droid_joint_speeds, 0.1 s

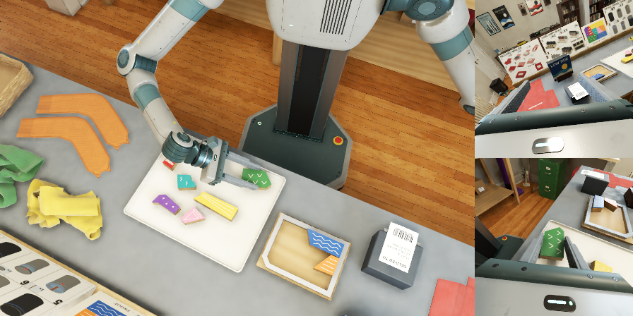R joints 28 44 -47 109 -84 62 -60, 468 -80 34, -10 82 -57, 99 12 -1, 54. L joints -1 37 59 134 86 -89 157, 453 483 342, 88 -35 -33, -42 -89 -19, 128. Torso joints 795. Base. Camera 905 39 1115, -40 -16 -90, -27 96 -4

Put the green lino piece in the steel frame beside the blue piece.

[0.07, 0.04, 0.02, 0.12, 0.02, 0.03, 0.14, 0.65, 0.00, 0.00, 0.00, 0.00, 0.00, 0.00, 0.00, 0.00, 0.000, 0.000, 0.000, 0.00]
